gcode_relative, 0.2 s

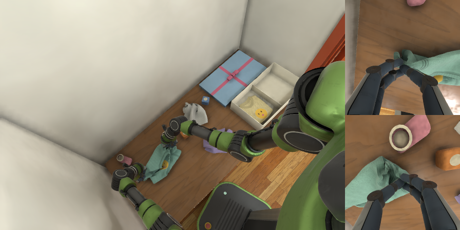R 553 -135 72, 4 6 -100, -49 -87 -7, 0, tips 0 -5 146, 12 4 146, -12 5 148. L 587 96 86, 0 1 -100, -2 -100 -1, 0, tips 0 3 144, 12 -7 146, -12 -1 145. Base. Camera 185 80 1257, 35 -29 -89, -83 -54 -15

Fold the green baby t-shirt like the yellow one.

T1 G91 G1 X-9.8 Y-8.5 Z16.8 A0.0 B-0.2 C3.2 S0.0
T2 G91 G1 X0.3 Y0.7 Z10.8
